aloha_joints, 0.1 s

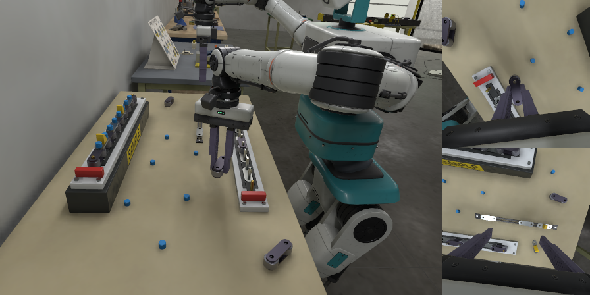R joints 133 48 -121 100 -63 88 -137, 449 -268 187, 0 0 -100, 0 -100 0, 128. L joints 110 49 -108 117 -80 82 -44, 402 201 74, 1 0 -100, 94 -33 1, 22. Torso joints 340. Base. Camera 454 874 479, -7 -88 -46, -100 5 5
[1.916, 0.852, -1.885, 2.044, -1.403, 1.425, -0.760, 0.17, 2.314, 0.841, -2.121, 1.738, -1.101, 1.541, -2.387, 1.00, 0.340, 0.000, 0.000, 0.000]

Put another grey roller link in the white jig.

[1.961, 0.736, -1.850, 2.153, -1.340, 1.400, -0.373, 0.08, 2.315, 0.843, -2.120, 1.739, -1.101, 1.540, -2.387, 1.00, 0.340, 0.000, 0.000, 0.000]
